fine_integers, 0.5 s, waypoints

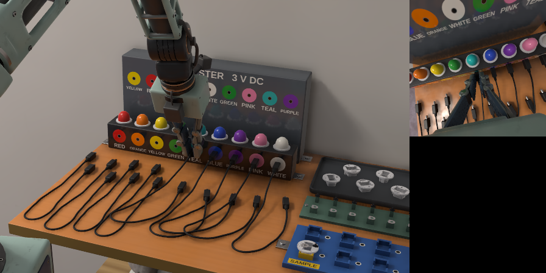R 673 -205 51, 41 -11 -91, -24 -97 0, 11. Camera -472 -319 610, 90 7 -42, 9 -100 2
67335,-20463,5102,29909,-3698,6632,1083

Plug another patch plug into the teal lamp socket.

67403,-20477,5148,29944,-3601,6704,2203
